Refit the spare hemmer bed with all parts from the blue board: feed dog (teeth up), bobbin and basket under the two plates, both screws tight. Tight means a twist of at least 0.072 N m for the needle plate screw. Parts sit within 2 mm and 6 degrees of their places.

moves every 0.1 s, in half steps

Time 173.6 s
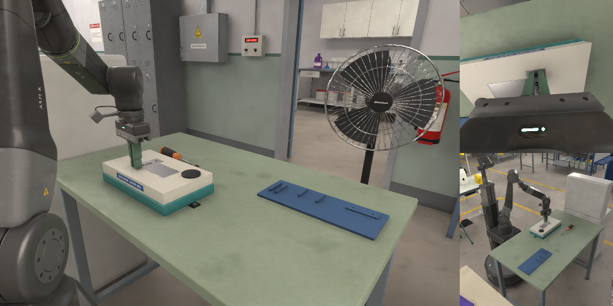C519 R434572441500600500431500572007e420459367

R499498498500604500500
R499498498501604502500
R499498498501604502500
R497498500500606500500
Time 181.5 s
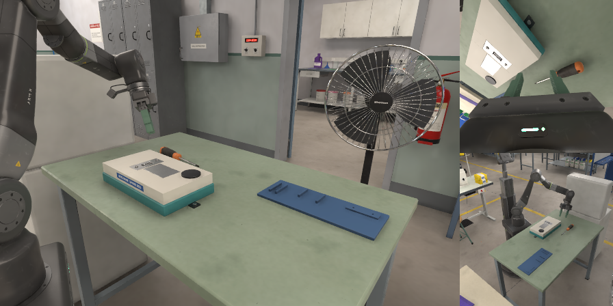C519 R435559483527592472480534592055e393468418

R506504509483468503500
R504504508485468504500
R505504506484468506500
R506504509482468504500
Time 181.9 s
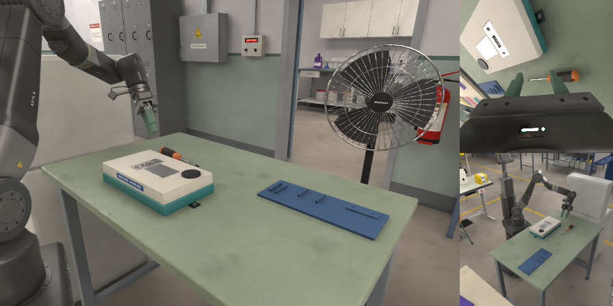C519 R436560485532589468457543579055e393470423

R506504509482468504500
R504504508482468504500
R504504508482468504500
R506504509481468506500
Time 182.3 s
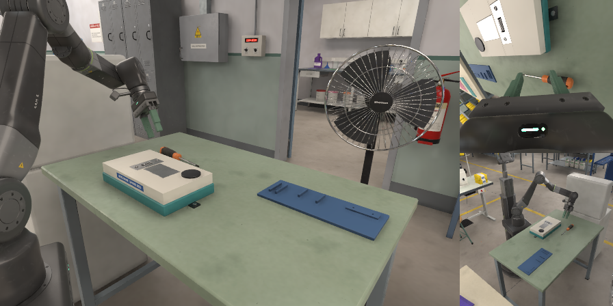C519 R437561488536586465440551562055e392473428

R506504509481468506500
R504504508481470506500
R504504508481470506500
R506504509480470508500
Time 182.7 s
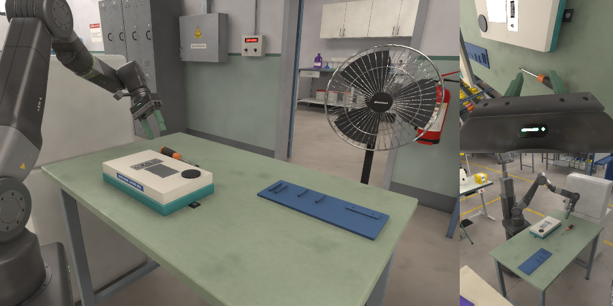C519 R438563490541582461424555535055e392476432

R506504509478470506500
R504506508478470506500
R504504508480472508500
R504504508479472509500
